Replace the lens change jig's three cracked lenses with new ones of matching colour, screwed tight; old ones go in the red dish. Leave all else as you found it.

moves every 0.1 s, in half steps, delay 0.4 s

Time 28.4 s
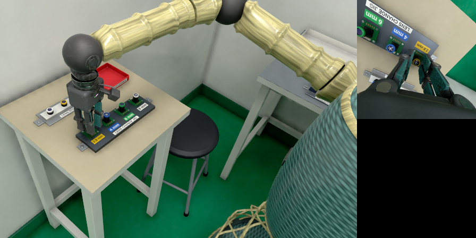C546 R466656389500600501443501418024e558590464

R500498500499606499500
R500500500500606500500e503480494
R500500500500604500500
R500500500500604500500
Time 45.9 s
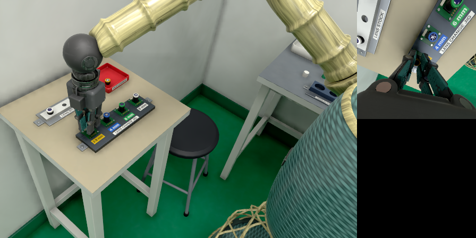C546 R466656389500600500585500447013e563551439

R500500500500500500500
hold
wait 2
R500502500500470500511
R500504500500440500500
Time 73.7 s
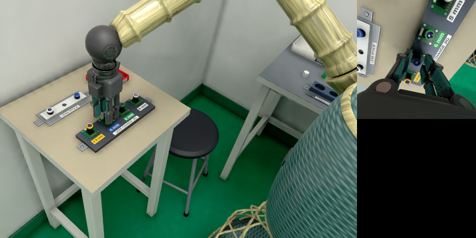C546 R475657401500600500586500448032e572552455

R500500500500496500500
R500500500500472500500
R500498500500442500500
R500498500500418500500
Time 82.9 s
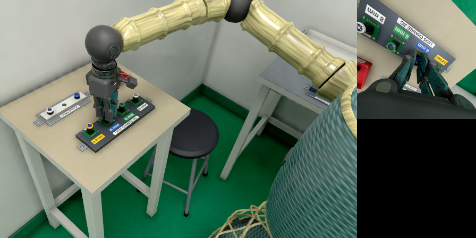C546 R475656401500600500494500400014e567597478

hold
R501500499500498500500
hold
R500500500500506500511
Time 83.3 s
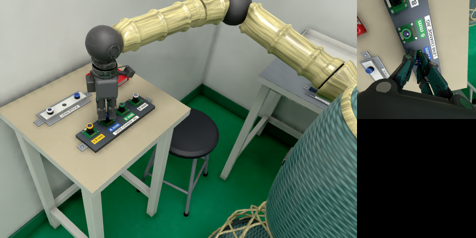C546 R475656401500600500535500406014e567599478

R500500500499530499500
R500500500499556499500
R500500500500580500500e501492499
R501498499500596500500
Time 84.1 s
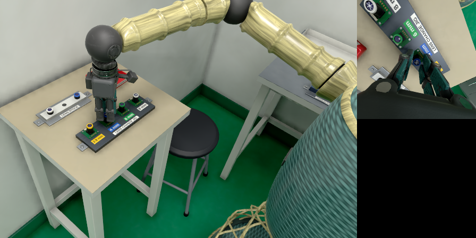C546 R475656401500600500480500402025e568597478

R501500499499604499500e503482497
R500500500500604500500
R500500500500604500500
R500498500500604500500
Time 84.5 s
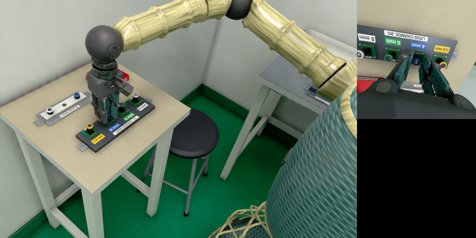C546 R475656401500600500416500445025e568591477

R500498500500606500500e503478494
R500500500500606500500
R500500500500604500500
R500500500500604500500
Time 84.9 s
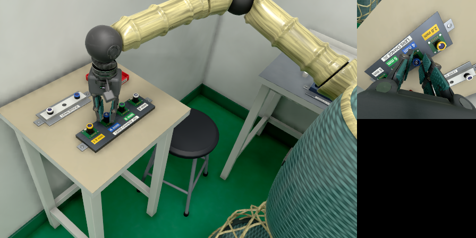C546 R475656401500600500402500520025e568586476

R501498499500604500500
R500500500500604500500
R500498500500604500500
R500500500500604500500
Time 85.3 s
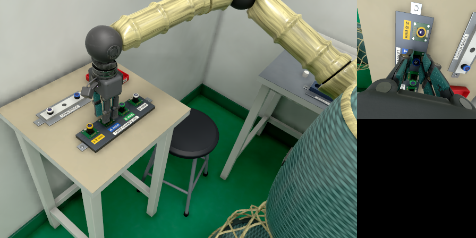C546 R475656401500600500445500584025e569581474

R501500499500604500500e504472487
R500500500500604500500
R500498500500604500500
R499498499500604500500
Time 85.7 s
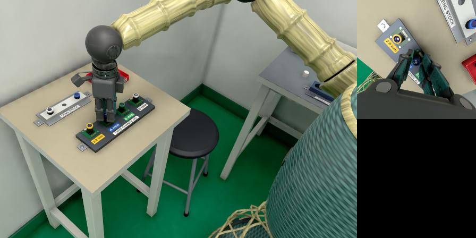C546 R475657401500600500521500598025e570573470

R501498499500604500500
R500500500500602500500
R500500500500590500500
R500498500500566500485
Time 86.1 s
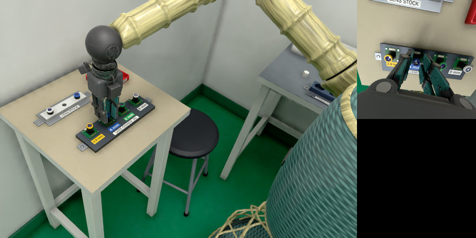C546 R475656401500600500584500554025e570566466

R500498500500512500500
R500500500500458500500
R500502500500420500500
R500502500500402500500
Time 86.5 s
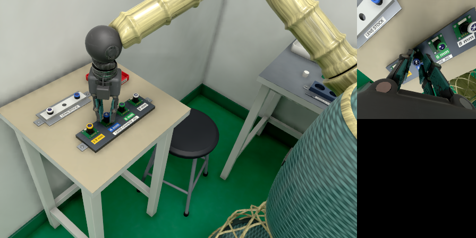C546 R475656401500600500600500492025e571559461

R500502500500396500495
R500500500500394500500
R500500500500392500500
R500500500500394500500
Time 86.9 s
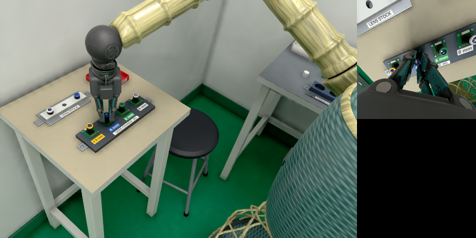C546 R475656401500600500592500540014e571564465

R500500500499394501500
R500500500500396500500
R500500500500396500500
R500500500500396500500
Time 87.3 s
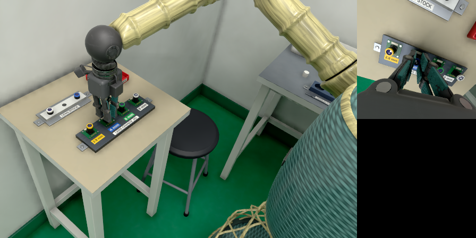C546 R475656401500600501535499594014e570572470

R500500500500394500500
R500500500500396500500
R500500500500396500500e496536513
R500500500500396500500
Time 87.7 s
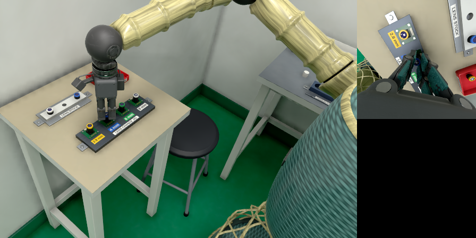C546 R475656401500600500458500591014e569579473

R500500500500396500500
R500500500500396500500
R500500500500396500500
R500500500500396500500
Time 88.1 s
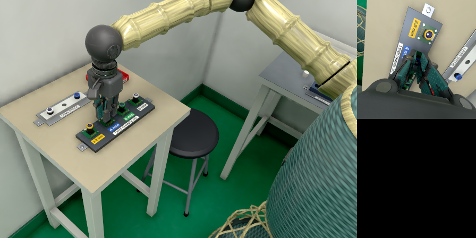C546 R475656401500600500403500525014e568586476

R500500500499396501500
R500500500499396501500
R500500500501396501500
R500500500501396501500e499522504
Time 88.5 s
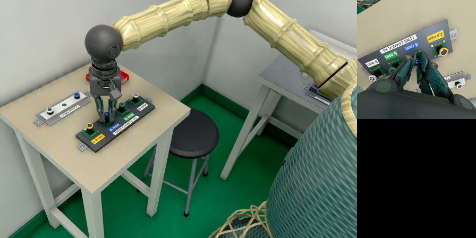C546 R475656401500600500409500458014e568591477

R500500500500394500500
R500500500500398500500
R500500500499412501500
R500500500499430501500
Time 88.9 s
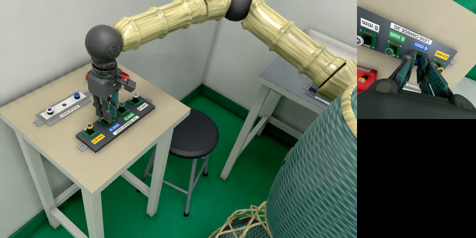C546 R475656401500600500465500406014e567596478

R500500500500458500500
hold
hold
hold
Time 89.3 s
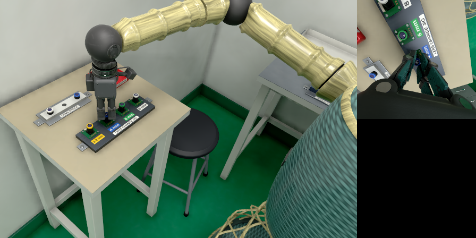C546 R475656401500600500534500406014e567599478

R500500500500528500511
R500500500500560500500e500498500
R501500499500582500500
R501500499500598500500
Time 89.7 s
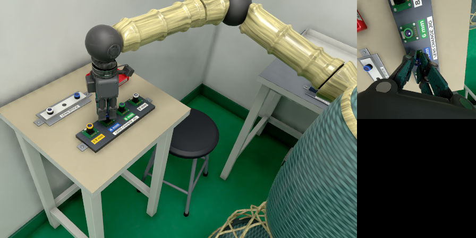C546 R475656401500600500536500407014e567599478

R500500500500602500500
R500500500499604499500
R500500500499604499500
R499498499500604500500
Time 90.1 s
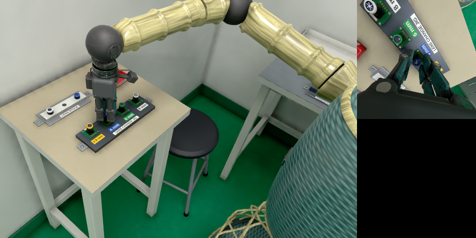C546 R475656401500600500479500402025e567597478

R501498499500604500500e503484497
R501500499500604500500
R500500500500604500500
R500498500500604500500
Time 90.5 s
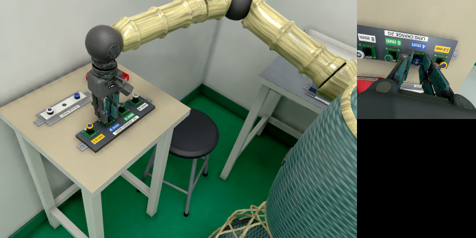C546 R475656401500600500411500454025e568592477

R500498500500604500500
R500500500500604500500
R501500499500604500500
R500500500500602500500e503480494
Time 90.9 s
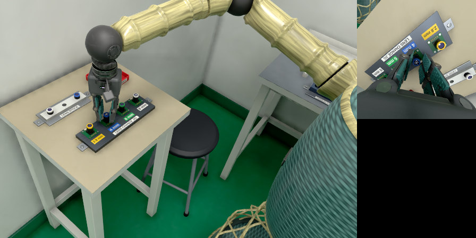C546 R475656401500600500402500521025e568587476

R500498500500604500500
R500500500500606500500
R500498500500604500500
R501498499499604501500
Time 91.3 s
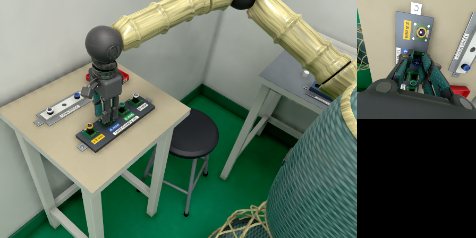C546 R475656401500600500445500584025e569581474

R500500500499602501500
R500500500500604500500
R499498499500604500500
R500498500500604500500
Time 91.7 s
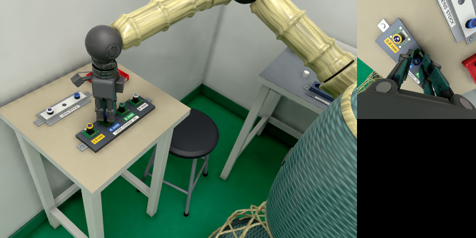C546 R475656401500600500521500598025e570575471

R501500501499604499500
R501500499499602499500
R499500499500588500500
R500498500500566500485
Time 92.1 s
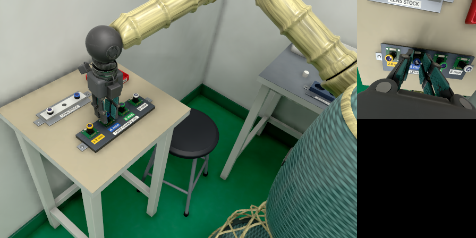C546 R475656401500600500584500554025e570566467

R500498500500512500500
R500500500500456500500
R500500500500420500500
R500500500500402500500
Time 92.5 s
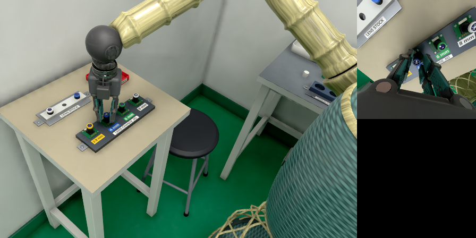C546 R475656401500600500600500492021e571559462

R500500500500396500495
R500500500500394500500
R501500499499394501500
R501500499499396501500
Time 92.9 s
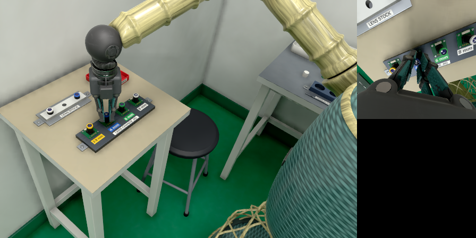C546 R475656401500600500591500541014e570565466

R500500500500396500500
R500500500500396500500
R500500500500396500500
R501500499499396501500e497538517
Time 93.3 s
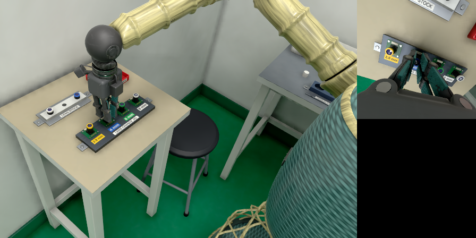C546 R475656401500600500535500594014e570573470

R501500499500396500500
R500500500500396500500
R500500500500396500500
R500500500499394501500
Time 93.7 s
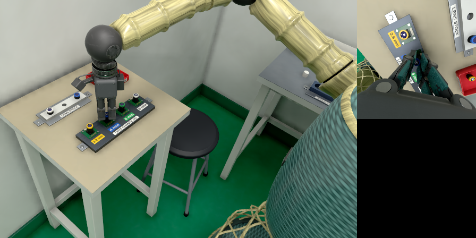C546 R475656401500600500459500591014e569580474

R500500500499396501500
R500500500500396500500
R500500500500396500500
R501500499500396500500e497532509
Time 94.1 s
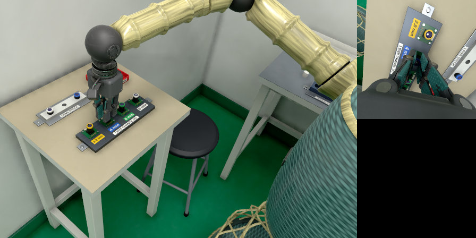C546 R475656401500600500406500535014e569586476

R501500499499396501500
R500500500500396500500
R500500500500396500500
R501500499500396500500
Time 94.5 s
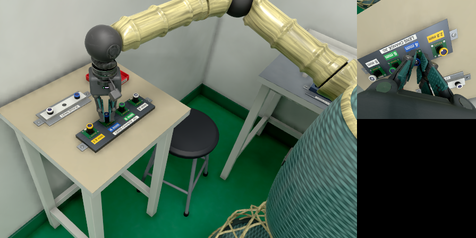C546 R475656401500600500413500450014e568592477

R501500499499396501500
R500500500500396500500
R500500500500410500500
R500500500500430500500e500516503
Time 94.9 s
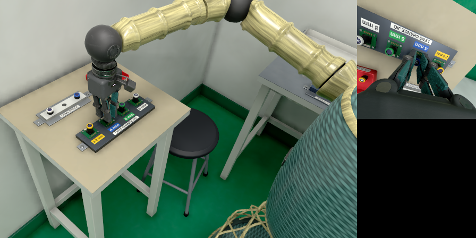C546 R475656401500600500464500407014e567596478

R500500500500460500500
hold
hold
hold
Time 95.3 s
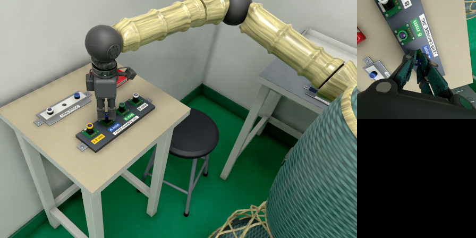C546 R475656401500600500530500405014e567599478

R501500499500528500511
R501500499500558500500
R501500499500582500500
R500498500500598500500
